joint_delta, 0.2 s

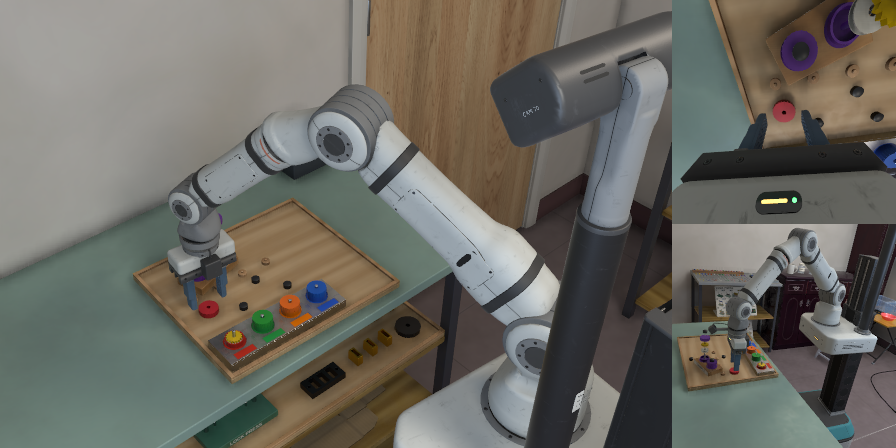R joints -26 49 85 0 46 26, 614 271 52, 0 0 -100, 0 -100 0, 49. Torso joints 500. Base. Camera -476 750 1161, 64 -45 -63, -57 -82 0

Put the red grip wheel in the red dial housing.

R500516499500485505500
